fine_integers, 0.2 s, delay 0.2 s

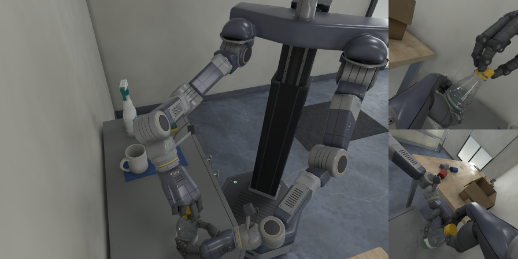R 677 -100 220, 0 0 -100, 43 91 0, 26, tips 14 25 124, 24 65 126, 7 67 125, -10 42 60, -21 41 54. L 681 -102 103, -13 -95 -29, -99 14 0, 55, tips 13 -10 124, 21 -80 125, 3 -81 126, -12 -81 122, -28 -75 109. Camera 1010 103 811, -68 -37 -64, -47 88 -1
67669,-9975,21982,6834,30629,-29,2568,1442,2523,12427,2351,6475,12564,659,6708,12530,-1018,4161,5974,-2120,4078,5408,68108,-10211,10341,13064,-15012,9684,5487,1265,-1044,12417,2130,-8006,12507,326,-8055,12626,-1174,-8120,12190,-2753,-7496,10896

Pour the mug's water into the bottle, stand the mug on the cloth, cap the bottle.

67591,-10029,21611,6840,30640,-39,1082,1538,3122,12326,2371,6209,12447,669,6489,12483,-1035,4173,5957,-2063,4076,5415,68118,-10198,10299,13064,-15007,9679,3983,1206,-2354,12313,2094,-7504,12473,379,-7188,12502,-1157,-7996,12186,-2746,-7480,10895
